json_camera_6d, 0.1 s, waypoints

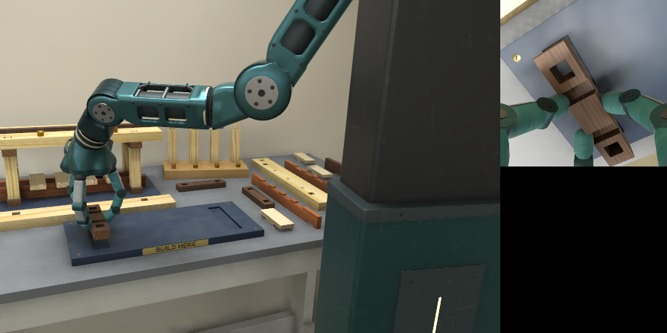R -305 97 924, -4 95 29, 82 20 -54, 33, tips 0 -24 152, 24 14 153, -20 12 152. Base. Camera 425, 5 -96 -28
{"arm": {"position": [-0.305, 0.097, 0.924], "rotation": [0.575, -0.220, 0.788, 0.817, 0.200, -0.540], "gripper": 0.033, "thumb": [0.000, -0.024, 0.152], "index": [0.024, 0.014, 0.153], "middle": [-0.020, 0.012, 0.152]}, "base": [0.000, 0.000, 0.000]}

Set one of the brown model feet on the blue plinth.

{"arm": {"position": [-0.306, 0.106, 0.926], "rotation": [0.577, -0.213, 0.788, 0.815, 0.203, -0.542], "gripper": 0.019, "thumb": [0.000, -0.017, 0.149], "index": [0.011, 0.006, 0.147], "middle": [-0.011, 0.010, 0.149]}, "base": [0.000, 0.000, 0.000]}
